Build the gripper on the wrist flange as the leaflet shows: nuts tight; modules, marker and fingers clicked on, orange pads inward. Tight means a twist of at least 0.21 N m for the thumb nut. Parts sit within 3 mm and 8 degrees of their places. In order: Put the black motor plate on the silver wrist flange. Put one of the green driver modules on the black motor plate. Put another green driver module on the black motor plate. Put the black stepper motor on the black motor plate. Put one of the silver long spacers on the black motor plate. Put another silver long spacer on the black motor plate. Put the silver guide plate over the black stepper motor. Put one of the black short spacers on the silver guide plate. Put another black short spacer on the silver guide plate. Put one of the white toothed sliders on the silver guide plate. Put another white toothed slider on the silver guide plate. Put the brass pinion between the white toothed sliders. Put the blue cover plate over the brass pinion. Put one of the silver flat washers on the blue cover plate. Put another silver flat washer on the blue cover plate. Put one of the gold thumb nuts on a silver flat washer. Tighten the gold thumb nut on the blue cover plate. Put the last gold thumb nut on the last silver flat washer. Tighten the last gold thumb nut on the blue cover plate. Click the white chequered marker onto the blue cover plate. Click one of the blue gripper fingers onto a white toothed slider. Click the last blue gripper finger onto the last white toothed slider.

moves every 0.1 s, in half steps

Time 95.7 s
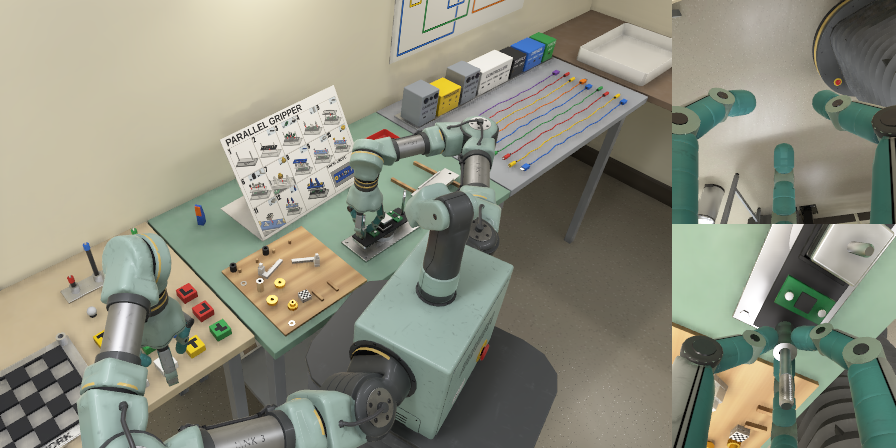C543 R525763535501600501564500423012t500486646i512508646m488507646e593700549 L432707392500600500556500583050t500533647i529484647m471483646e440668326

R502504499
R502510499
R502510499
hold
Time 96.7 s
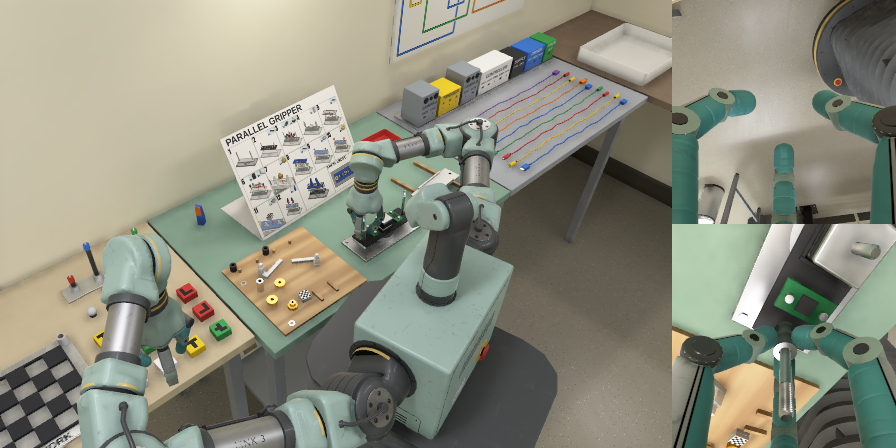C543 R525765535501600501564500423014t500485646i513508646m487508646e593700549 L432707392500600500556500583050t500533647i529484647m471483646e440668326

Rt500497500i502501500m498501500
Rt500496499i503502499m497502499
Rt500494500i505503500m494503500
hold
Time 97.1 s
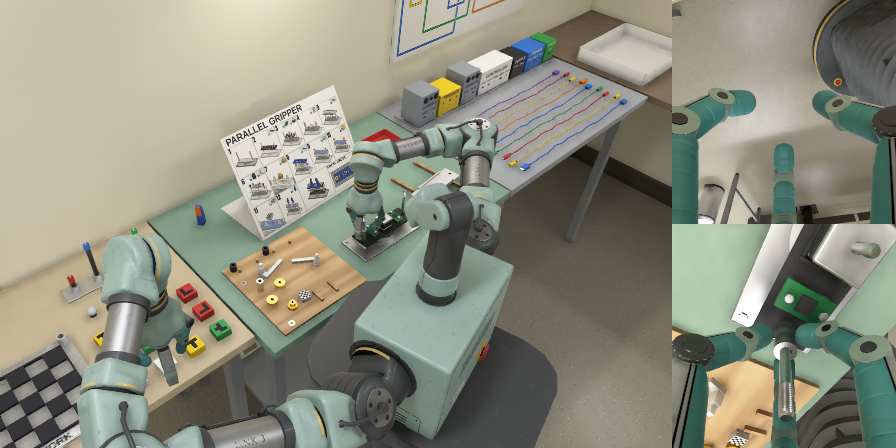C543 R525765535501600501564500423024t500480646i517510646m483510646e593700549 L432707392500600500556500583050t500533647i529484647m471483646e440668326

Rt500496501
R502498499
Ri501500500
R501488497
R501470496
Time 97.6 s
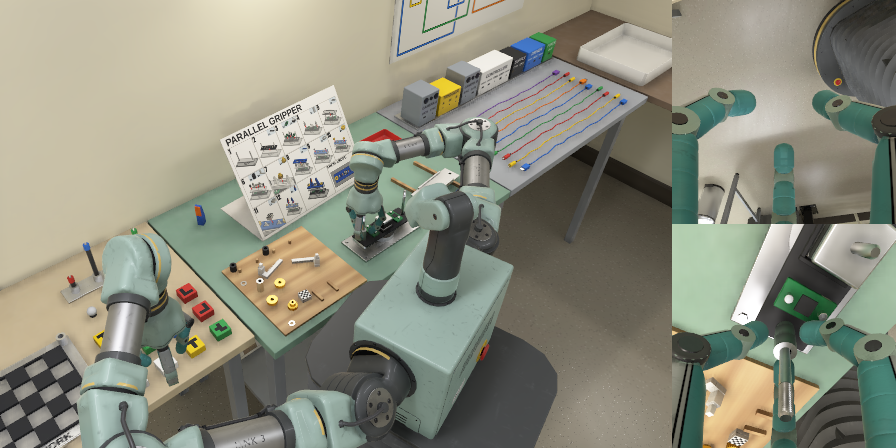C543 R525765535501600501564500423029t500478646i519511646m481511646e593700549 L432707392500600500556500583050t500533647i529484647m471483646e440668326

R492458477
R476454449
R456464416
R434476388
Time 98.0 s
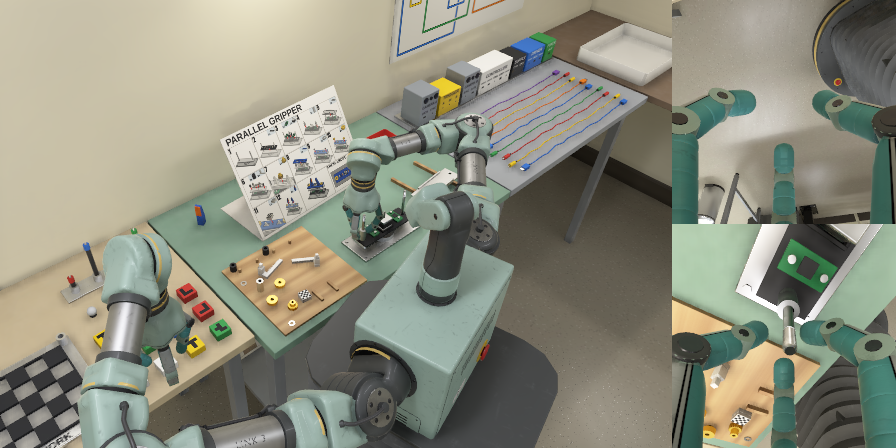C543 R521759528501600501564500423029t500477646i520511646m481511646e589698549 L432707392500600500556500583050t500533647i529484647m471483646e440668326

R409488377
R387494381498500501500e322488505
R364498395e309490492
R351498412e307492476
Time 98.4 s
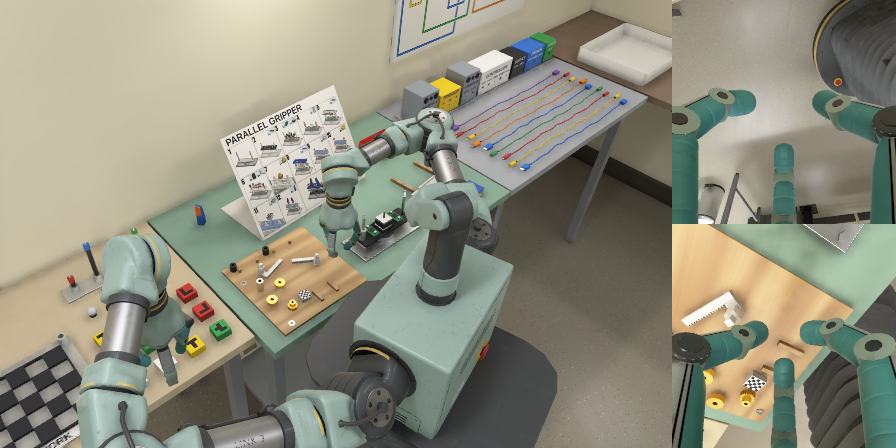C543 R505758511501600501564500423029t500477646i520511646m481511646e565696551 L432707392500600500556500583050t500533647i529484647m471483646e440668326

R341498426e316496464
R336498436e327500454
R339498446e341498445
R346498454499500503500
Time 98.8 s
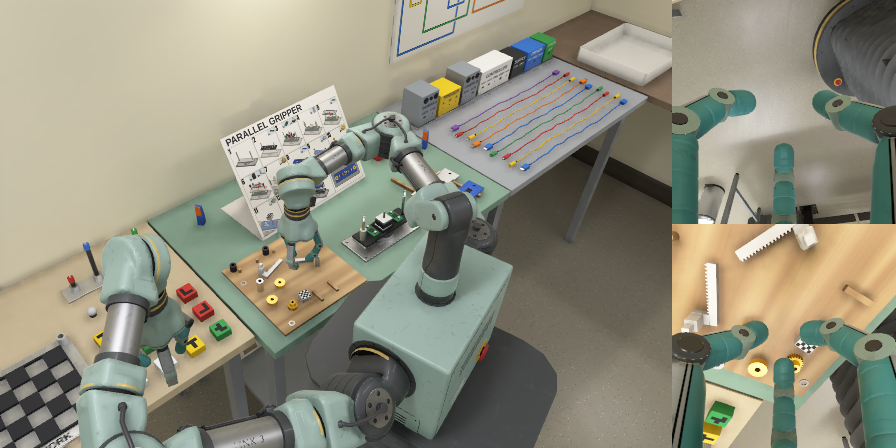C543 R480758501501600500564499423029t500477646i520511646m481511646e539695544 L432707392500600500556500583050t500533647i529484647m471483646e440668326

R364500460
R383504467
R409510474
R438520481
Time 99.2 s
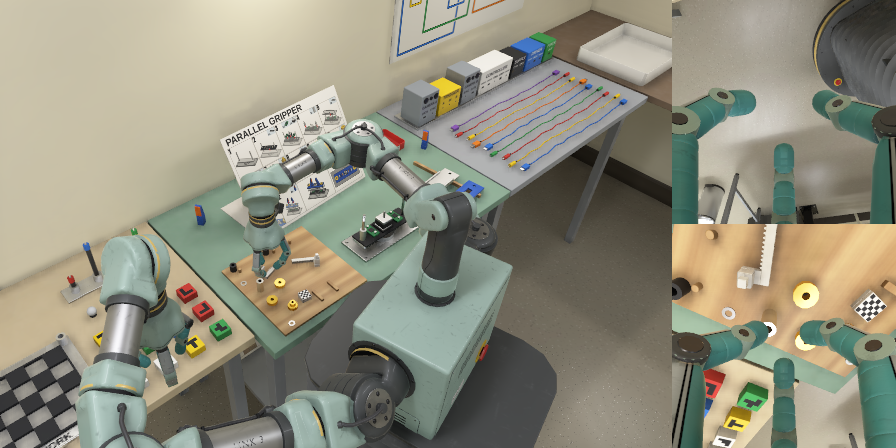C543 R462759496501600500564499423029t500477646i520511646m481511646e522695536 L431707392500600500556500583050t500533647i529484647m471483646e440668325

R464522489
R483516495
hold
hold
